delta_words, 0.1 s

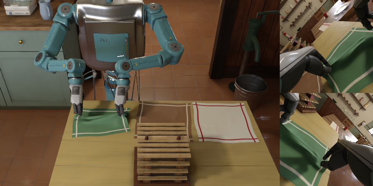R -282 929 1017, 0 100 0, -2 0 -100, 0, tips 15 36 124, 16 58 126, 7 43 74. L -91 929 1013, 0 100 0, 3 0 100, 0, tips 15 -39 125, 16 -56 125, 6 -43 73. Base. Camera 1779, 0 62 78, 100 0 0

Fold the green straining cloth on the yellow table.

R right 0 open 9t500491500i499507499m500500500 L down 4t500499499i500501500m500500499 B500500500
